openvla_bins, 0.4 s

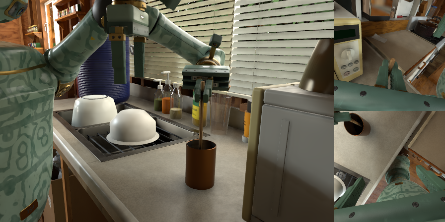R -71 -73 507, -1 97 23, -18 23 -96, 110. L 75 -32 554, -22 52 -82, -97 -6 22, 7. Camera 320, 1 -97 -23

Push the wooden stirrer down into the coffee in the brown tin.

128 128 128 128 128 128 255 128 129 128 128 128 128 0
